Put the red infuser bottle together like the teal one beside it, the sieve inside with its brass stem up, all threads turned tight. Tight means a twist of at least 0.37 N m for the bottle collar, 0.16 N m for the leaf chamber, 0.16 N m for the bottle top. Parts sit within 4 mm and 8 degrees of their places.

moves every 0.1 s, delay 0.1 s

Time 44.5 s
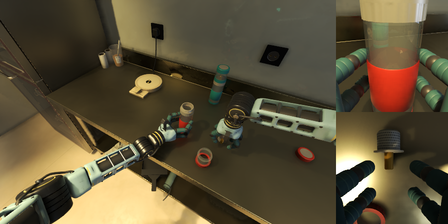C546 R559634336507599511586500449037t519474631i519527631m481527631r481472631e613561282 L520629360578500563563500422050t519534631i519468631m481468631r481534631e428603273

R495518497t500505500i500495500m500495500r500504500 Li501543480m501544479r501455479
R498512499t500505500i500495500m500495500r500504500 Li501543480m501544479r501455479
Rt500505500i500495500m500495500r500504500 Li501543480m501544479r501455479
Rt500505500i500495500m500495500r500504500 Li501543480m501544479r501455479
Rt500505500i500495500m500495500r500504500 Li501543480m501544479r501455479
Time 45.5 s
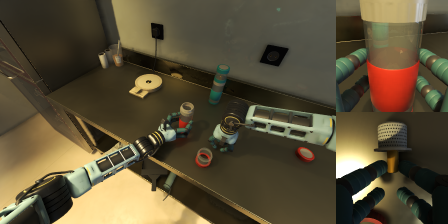C546 R558640336507599511586500449010t519488632i519514632m481513631r481483631e611563284 L520629360578500563563500422050t519534631i519468631m481468631r481534631e428603273

Rt500499499i500500499m500495500r500504500 Li501543480m501544479r501455479
Rm500495500r500504500 Li501543480m501544479r501455479
Rm500495500r500505500 Li501543480m501544479r501455479
Li501543480m501544479r501455479
Rr500504500 Li501543480m501544479r501455479
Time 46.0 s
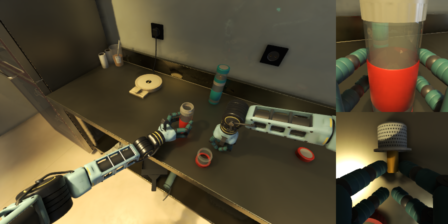C546 R558640336507599511586500449011t519487631i519515631m481506631r481489631e612563284 L520629360578500563563500422050t519534631i519468631m481468631r481534631e428603273

Rr500505500 Li501543480m501544479r501455479
Rr500505500 Li501543480m501544479r501455479
R499498499t500506498i500490497m500489495r500509496 Li501543480m501544479r501455479
R499491499t500516492i500475487m500474483r500524485 Li501543480m501544479r501455479
R499480500499501501500t500525486i500463476m500462470r500535473 Li501543480m501544479r501455479
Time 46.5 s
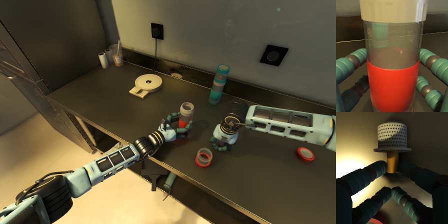C546 R558639336507599511586500449008t519489630i519513631m481505631r481493631e612563284 L520629360578500563563500422050t519534631i519468631m481468631r481534631e428603273

R496463502495507503500t500525484i500463473m500462467r500536470e500485503 Li501543480m501544479r501455479
R492449506490516507500i500463473r500536470 Li501543480m501544479r501455479e500496504
R485439511485525512500t500524486m500462468 Li501543480m501544479r501455479
R478435516482532517500 Li501543480m501544479r501455479
R471435521481536522500 Li501543480m501544479r501455479
